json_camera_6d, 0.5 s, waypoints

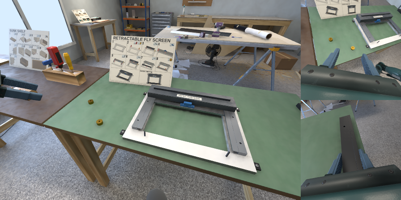R 745 129 541, 23 1 97, 96 18 -23, 46. L -356 -27 398, 56 18 81, 68 45 -58, 64. Base. Head 2 38. Camera 448, 0 -79 -61
{"right": {"position": [0.745, 0.129, 0.541], "rotation": [0.175, -0.984, -0.033, 0.956, 0.178, -0.231], "gripper": 0.046}, "left": {"position": [-0.356, -0.027, 0.398], "rotation": [0.466, -0.876, -0.126, 0.682, 0.446, -0.579], "gripper": 0.064}, "base": [0.000, 0.000, 0.000], "head": [0.040, 0.658]}

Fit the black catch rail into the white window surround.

{"right": {"position": [0.731, 0.110, 0.527], "rotation": [0.180, -0.983, -0.028, 0.956, 0.181, -0.233], "gripper": 0.036}, "left": {"position": [-0.357, -0.027, 0.399], "rotation": [0.468, -0.875, -0.124, 0.684, 0.447, -0.577], "gripper": 0.064}, "base": [0.000, 0.000, -0.001], "head": [0.040, 0.658]}
